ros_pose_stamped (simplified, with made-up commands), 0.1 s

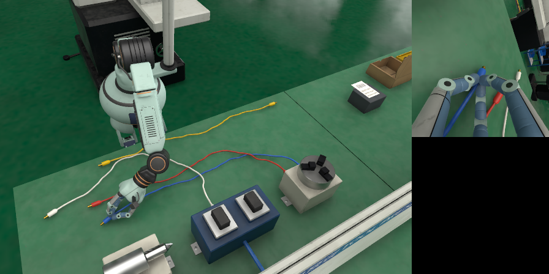R 548 -288 32, 11 -78 -61, -83 -41 38, 2, tips 0 -10 146, 4 3 145, -9 6 147. Base. Camera 1093 -252 951, -58 34 -74, 48 88 3
pose: {position: {x: 0.5479, y: -0.2882, z: 0.0322}, orientation: {x: 0.802, y: -0.404, z: 0.250, w: 0.362}}
gripper: {position: 0.0017}
thumb: {thumb_x: 0.0000, thumb_y: -0.0100, thumb_z: 0.1463}
index: {index_x: 0.0045, index_y: 0.0029, index_z: 0.1449}
middle: {middle_x: -0.0093, middle_y: 0.0062, middle_z: 0.1466}
base: {forward: 0.0000, left: 0.0000, turn_left: 0.000}

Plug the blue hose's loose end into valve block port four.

pose: {position: {x: 0.5478, y: -0.2882, z: 0.0442}, orientation: {x: 0.802, y: -0.404, z: 0.250, w: 0.362}}
gripper: {position: 0.0000}
thumb: {thumb_x: 0.0000, thumb_y: -0.0038, thumb_z: 0.1431}
index: {index_x: -0.0002, index_y: 0.0002, index_z: 0.1421}
middle: {middle_x: -0.0015, middle_y: 0.0010, middle_z: 0.1423}
base: {forward: 0.0001, left: 0.0000, turn_left: 0.000}
